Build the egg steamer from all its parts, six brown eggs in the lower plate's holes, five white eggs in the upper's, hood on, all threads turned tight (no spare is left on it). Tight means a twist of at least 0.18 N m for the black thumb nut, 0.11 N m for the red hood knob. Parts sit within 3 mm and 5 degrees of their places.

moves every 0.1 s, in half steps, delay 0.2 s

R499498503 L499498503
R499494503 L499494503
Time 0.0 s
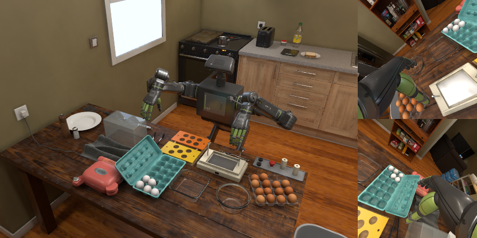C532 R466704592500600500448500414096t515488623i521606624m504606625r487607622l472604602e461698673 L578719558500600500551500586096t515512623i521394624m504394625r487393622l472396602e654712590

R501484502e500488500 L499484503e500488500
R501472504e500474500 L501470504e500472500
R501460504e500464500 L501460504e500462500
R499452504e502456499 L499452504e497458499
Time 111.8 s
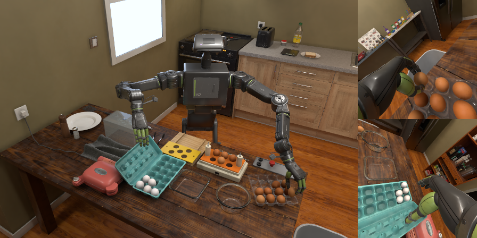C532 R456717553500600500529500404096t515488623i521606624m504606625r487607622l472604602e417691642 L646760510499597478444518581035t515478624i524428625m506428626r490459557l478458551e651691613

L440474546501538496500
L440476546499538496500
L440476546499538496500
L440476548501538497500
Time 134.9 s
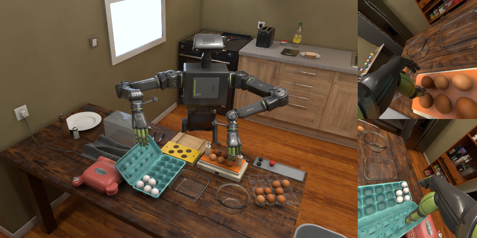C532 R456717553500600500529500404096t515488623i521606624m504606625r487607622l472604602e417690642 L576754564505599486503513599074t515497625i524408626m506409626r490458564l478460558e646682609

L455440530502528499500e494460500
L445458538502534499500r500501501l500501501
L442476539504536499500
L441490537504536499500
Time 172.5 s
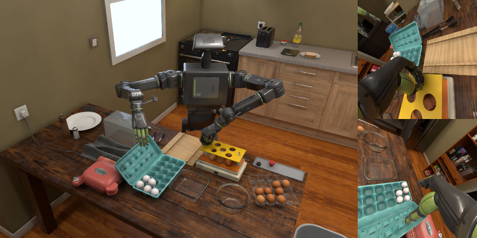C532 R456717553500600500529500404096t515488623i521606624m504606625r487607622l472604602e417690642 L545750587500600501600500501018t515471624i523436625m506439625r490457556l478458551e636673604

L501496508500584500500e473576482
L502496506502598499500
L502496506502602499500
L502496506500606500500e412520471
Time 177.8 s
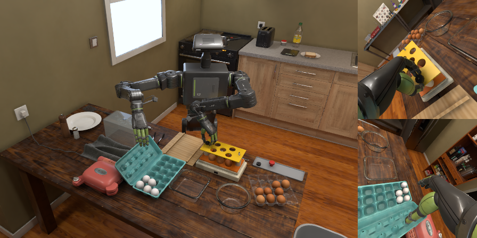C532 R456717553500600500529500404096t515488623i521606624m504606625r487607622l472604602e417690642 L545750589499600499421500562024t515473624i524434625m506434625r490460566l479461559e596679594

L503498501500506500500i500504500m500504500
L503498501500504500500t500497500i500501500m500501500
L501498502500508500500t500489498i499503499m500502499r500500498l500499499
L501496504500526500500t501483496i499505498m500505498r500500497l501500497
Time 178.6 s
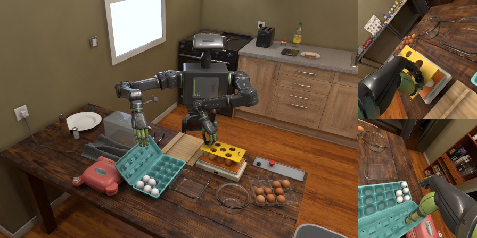C532 R455717553500600500529500404096t515488623i521606624m504606625r487607622l472604602e417690642 L545750589499600499443500582020t516472624i524436625m506437625r490460563l479461557e602674595

L501496502500602500500t500483495r500500497l500500498e584472517
L499496503500604500500
L499494503500604500500r500499497l500500498e586478529
L499494504501604502500e575472533
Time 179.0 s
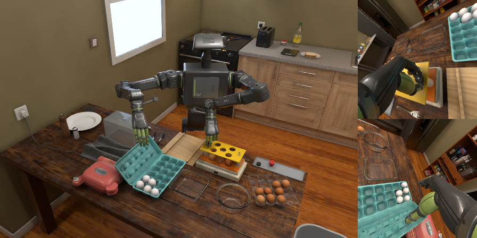C532 R456717553500600500529500404096t515488623i521606624m504606625r487607622l472604602e417690642 L545750588499600500514500599020t516472624i524437625m506437625r491460560l479460554e620669599

L500496506501602502500
L500496506501584502500r499499499l500499499e516452522
L500496506501564502500
L501496508503556501500
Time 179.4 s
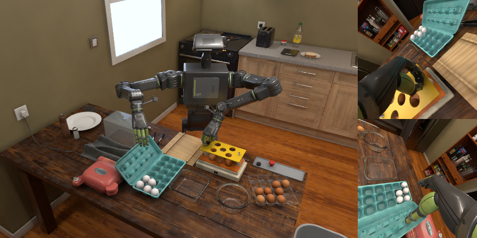C532 R456717553500600500529500404096t515488623i521606624m504606625r487607622l472604602e417690642 L545750588500600500582500557020t515472624i524437625m506437625r490459557l479460552e630661605

L498496505501548502500r500499499l500499499e434424510
L496496499498532501500e490498497
L499496503500522500500e554562490
L503496503503518501500i499506498m500507497r500499499
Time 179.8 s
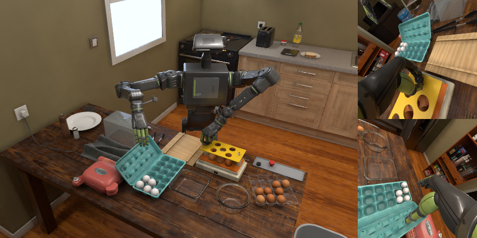C532 R455717553500600500529500404096t515488623i521606624m504606625r487607622l472604602e417690642 L545750588500600500596500528020t515473624i524438625m506438625r490458557l478459551e624652606

L503496503503518501500
L499496504500518500500e528546497
L500494506500518500500
L500494506500518500500
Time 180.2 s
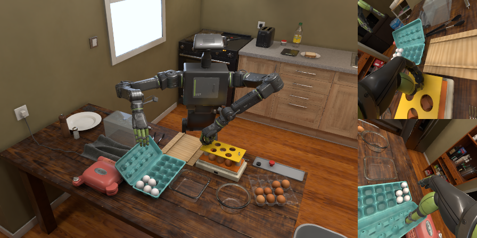C532 R456717553500600500529500404096t515488623i521606624m504606625r487607622l472604602e417690642 L545750588499600501599500515020t515472624i524437625m507437625r490457556l478459551e633664605

L501496504500518500500e514540497
L501496504500518500500
L501494504500516500500e508534497
L499494504500516500500
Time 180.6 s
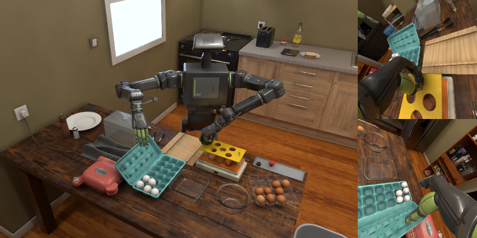C532 R456717553500600500529500404096t515488623i521606624m504606625r487607622l472604602e417690642 L545750588500600501600500502020t515472624i524437625m507437625r490457556l478459551e636672604

L499494504500526500500e502550495
L501494504500558500500
L501496504500586500500t502482495
L502496506500600500500
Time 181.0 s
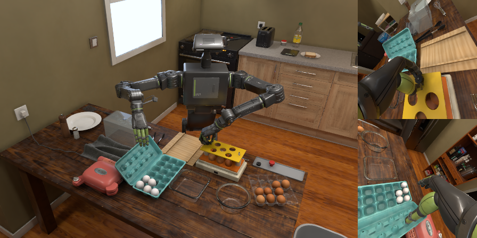C532 R456717553500600500529500404096t515488623i521606624m504606625r487607622l472604602e417690642 L545750588501600500599499483019t515472624i524437625m507437625r490457556l478459551e636682603

L502496506501602502500
L502496506502604499500e410516472
L502496506500604500500
L504496505500604500500e405498482
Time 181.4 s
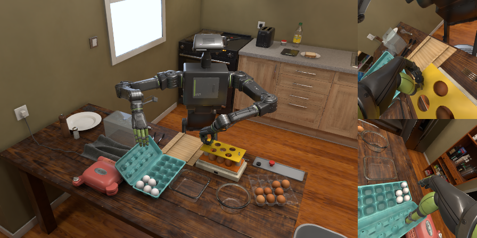C532 R456717553500600500529500404096t515488623i521606624m504606625r487607622l472604602e417690642 L545750589500600501562500421019t515472624i524437625m507437625r490457556l478459551e621690597

L504498505499600498500e411482488
L504498505499582498500
L504496505499562498500
L504496505497534499500
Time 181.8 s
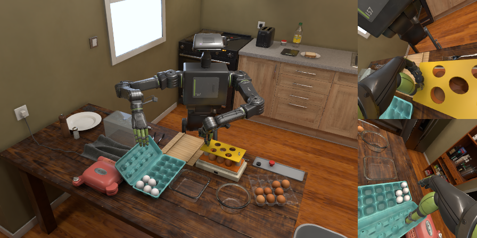C532 R456717553500600500529500404096t515488623i521606624m504606625r487607622l472604602e417690642 L545750589500600501493501400019t516472624i524438625m507438625r490457556l478459551e603689594

hold
hold
hold
L505496502499498498500t500487497i499505499m499505498
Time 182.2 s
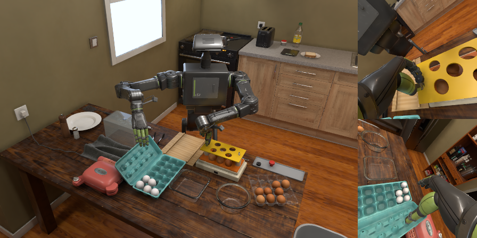C532 R456717553500600500529500404096t515488623i521606624m504606625r487607622l472604602e417690642 L545750589500600500472500404020t517473625i524438625m507438625r490457556l478459551e600688594

L505496502499496498500t500496499i500501499m500502499
L503498503497494499500t500501500i500499500m500499500
L503498503497490499500t500503500i500496500m501496500e504494501
L504498501500470500500t500504500i500495500m500495500
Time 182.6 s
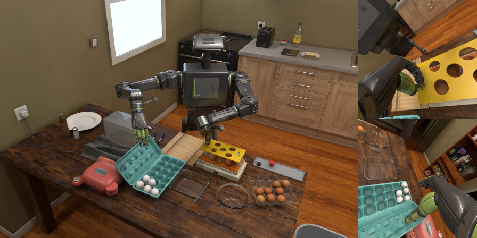C532 R456717553500600500529500404096t515488623i521606624m504606625r487607622l472604602e417690642 L545750589501600500474501403022t517474625i524437625m506438625r490457556l478459551e601688594

L502500499501446502500
L502500499499418503500i500497500m500496500r500500501e561504504
Re500496500 L503500501500396500500t499499499r500503503l500501501
L504498501500388500500m500498500r500502506l500502505e598494519
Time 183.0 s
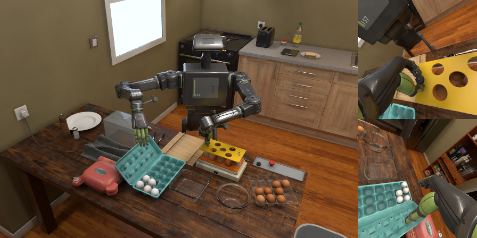C532 R456717553500600500529500404096t515488623i521606624m504606625r487607622l472604602e417690642 L544750589500600501512500401030t517478625i524432625m507433625r490457556l478459551e609689595

L503500503500386500500t499498500r500501504l500501504
L501494502498386501500r500500506l501501506e593474529
L501498502498390501500i499499500
L503498501499410503500r500500504l501501504e551456525
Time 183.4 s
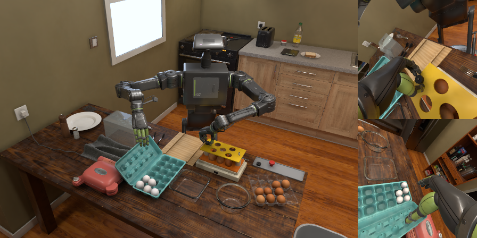C532 R456717553500600500529500404096t515488623i521606624m504606625r487607622l472604602e417690642 L545750589501600500587500451030t516476625i524432625m507431625r490460563l479460556e630686600

L503498501499430503500l500500502e525442517
L503498501500440500500r500500502
L501498502500444500500l500500501e487426506
L501498502500448500500
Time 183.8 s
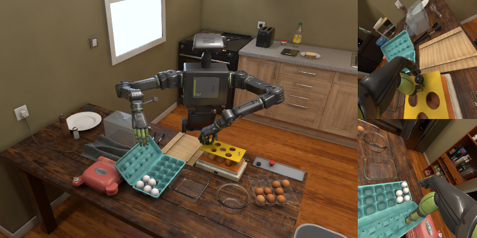C532 R456717553500600500529500404096t515488623i521606624m504606625r487607622l472604602e417690642 L545750589500600500600500497030t516476625i523431625m507431625r490459565l479461559e636674604

L503498503500452500500e491466503
L502498506500456500500e513522502
L503498501501456502500e523552500
L504498499501454502500
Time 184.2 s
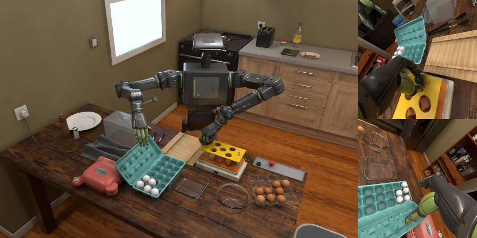C532 R455717553500600500529500404096t515488623i521606624m504606625r487607622l472604602e417690642 L545750589500600500595500532030t516476625i523431625m507431625r490460566l479461560e635667605

L502498499500442500500
L500498500499422498500
L501498502498408501500
L501498502498396501500e427532466
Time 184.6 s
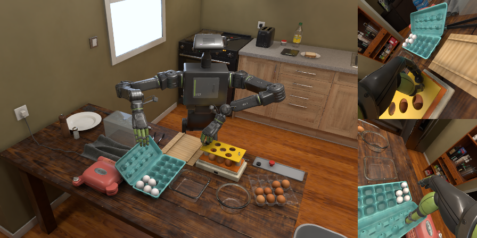C532 R456717553500600500529500404096t515488623i521606624m504606625r487607622l472604602e417690642 L545750589500600501572500570030t516476625i523431625m507431625r490460566l479461560e636678603

L503498501500388500500
L503498501499386498500
L503500503499386498500e390530475
Re500498500 L504502505501386497500e387486484
